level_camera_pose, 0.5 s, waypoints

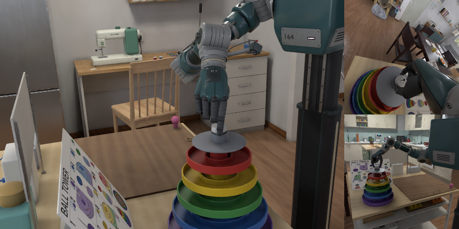R 100 321 831, 1 100 -1, -14 0 -99, 19, tips 15 24 125, 15 71 125, 6 45 69, -10 42 63, -21 40 57. Base. Camera 616, -1 33 95, 100 5 0
R525580458501600499486500401019t500500500i500500500m500500500r500500500l500500500 B500500500

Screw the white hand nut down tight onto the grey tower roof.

R525580458501600500486500401013t480506499i519494500m500500499
